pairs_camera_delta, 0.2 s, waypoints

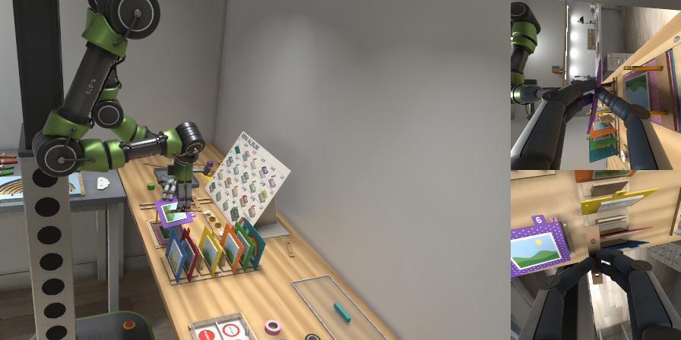R -228 112 1331, -7 97 23, 37 24 -90, 2, tips 0 -9 144, 12 10 146, -12 10 146. L -309 106 1526, -16 44 -88, -6 89 46, 0, tips 0 7 145, 12 -7 146, -12 -8 146. Base. Camera 1629, 12 -91 -39

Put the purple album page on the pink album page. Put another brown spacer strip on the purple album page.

R: position x=+0 y=+0 z=+0 rotation rx=+0.2 ry=+0.0 rz=+0.1 grip=-2 thumb thumb_x=+0 thumb_y=+8 thumb_z=-4 index index_x=+0 index_y=-6 index_z=-3 middle middle_x=+0 middle_y=-6 middle_z=-3 | L: position x=-11 y=+12 z=+4 rotation rx=-3.1 ry=-3.4 rz=+6.9 thumb thumb_x=+0 thumb_y=-10 thumb_z=-5 index index_x=+0 index_y=+8 index_z=-4 middle middle_x=+0 middle_y=+7 middle_z=-4 | base forward=+0 left=+0 turn_left=+0.0
